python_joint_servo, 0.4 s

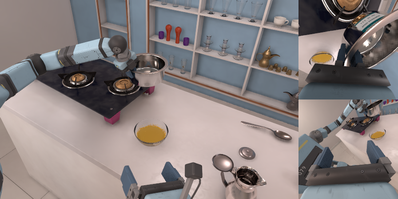R joints 45 13 -21 106 -74 77 -16, 534 -46 1210, -22 97 -7, 92 18 -34, 94. L joints 47 73 -33 99 -115 93 -43, 585 605 1076, 32 18 -93, 80 48 36, 17. Torso joints 287. Camera 472 -360 1662, 16 78 -61, 98 -20 0
right.servo_j([0.785, 0.230, -0.370, 1.851, -1.289, 1.339, -0.283])
right.gripper.move(0.094)
left.servo_j([0.827, 1.266, -0.573, 1.735, -2.011, 1.619, -0.743])
left.gripper.move(0.017)
torso.move(0.287)

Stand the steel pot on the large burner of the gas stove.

right.servo_j([0.787, 0.231, -0.368, 1.852, -1.288, 1.340, -0.280])
left.servo_j([0.662, 1.600, -0.612, 1.871, -1.863, 1.389, -0.553])
left.gripper.move(0.000)
torso.move(0.285)
